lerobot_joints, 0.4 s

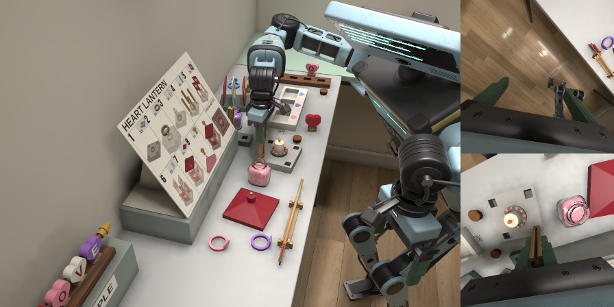R joints 140 42 -102 110 -79 86 103, 489 -187 107, 0 0 -100, 61 79 -1, 18. L joints 21 115 31 105 119 -99 26, 418 436 268, 0 0 -100, 0 -100 0, 110. Torso joints 312. Base. Camera 803 856 889, -16 -77 -61, -97 22 -3
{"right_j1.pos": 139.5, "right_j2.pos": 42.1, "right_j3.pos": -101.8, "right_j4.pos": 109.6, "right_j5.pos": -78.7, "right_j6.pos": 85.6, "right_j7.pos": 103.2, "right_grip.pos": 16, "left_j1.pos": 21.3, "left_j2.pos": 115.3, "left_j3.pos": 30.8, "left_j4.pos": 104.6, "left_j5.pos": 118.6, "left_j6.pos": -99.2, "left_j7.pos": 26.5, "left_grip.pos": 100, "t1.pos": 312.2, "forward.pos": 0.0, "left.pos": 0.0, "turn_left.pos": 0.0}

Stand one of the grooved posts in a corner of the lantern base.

{"right_j1.pos": 139.1, "right_j2.pos": 42.2, "right_j3.pos": -102.0, "right_j4.pos": 109.7, "right_j5.pos": -79.3, "right_j6.pos": 85.2, "right_j7.pos": 102.7, "right_grip.pos": 0, "left_j1.pos": 21.3, "left_j2.pos": 115.3, "left_j3.pos": 30.8, "left_j4.pos": 104.6, "left_j5.pos": 118.6, "left_j6.pos": -99.2, "left_j7.pos": 26.5, "left_grip.pos": 100, "t1.pos": 312.2, "forward.pos": 0.0, "left.pos": 0.0, "turn_left.pos": 0.0}
